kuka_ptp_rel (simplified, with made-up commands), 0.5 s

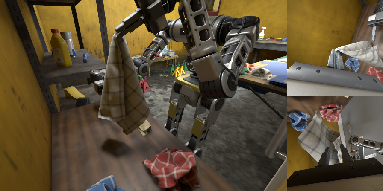R joints 43 0 -13 54 93 -91 -85, 510 35 1018, -19 98 -10, -98 -19 0, 33. L joints 59 18 -20 120 29 -106 125, 527 142 1256, 84 -20 -50, -52 -5 -85, 2. Torso joints 483. Base. Camera 686 518 1269, -45 -76 -46, -85 52 -2

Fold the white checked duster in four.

R: PTP_REL {A1 0.04, A2 -0.04, A3 -0.01, A4 -0.14, A5 -0.03, A6 0.02, A7 -0.08}
L: GRIP(3.1)
